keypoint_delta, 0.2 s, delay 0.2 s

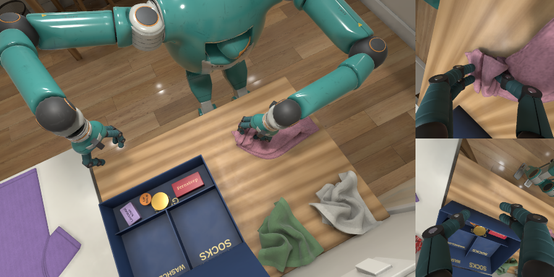R -349 662 245, 0 100 1, 57 -1 82, 52, tips 0 -35 145, 12 34 147, -12 34 147. L 71 822 356, -34 93 17, 82 38 -43, 33, tips 0 25 145, 12 -25 147, -12 -25 147. Base. Camera 852, -9 92 38, 100 9 0

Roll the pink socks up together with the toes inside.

R500500500t500500500i500500500m500500500 L490496505545505478526519487t500508502i500500500m500500500
